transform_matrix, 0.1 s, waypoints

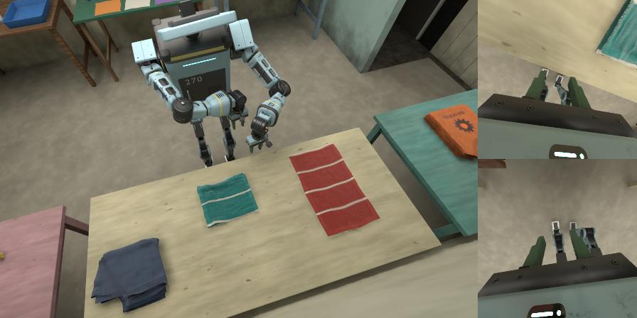R 291 133 907, 9 -7 -99, 17 -98 8, 48. L 486 175 907, 1 -8 -100, 16 -98 8, 45. Base. Camera 1136 -93 2000, -49 12 -86, 31 95 -4
right matrix: 0.981 0.174 0.085 0.291 0.180 -0.982 -0.066 0.133 0.072 0.080 -0.994 0.907; gripper: 0.048
left matrix: 0.986 0.164 0.014 0.486 0.165 -0.983 -0.079 0.175 0.001 0.080 -0.997 0.907; gripper: 0.045
base: 0.000 0.000 0.000

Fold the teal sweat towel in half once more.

right matrix: 0.981 0.173 0.084 0.292 0.179 -0.982 -0.066 0.132 0.071 0.080 -0.994 0.908
left matrix: 0.987 0.161 0.014 0.487 0.161 -0.984 -0.077 0.174 0.001 0.078 -0.997 0.906
base: 0.083 0.004 -0.065
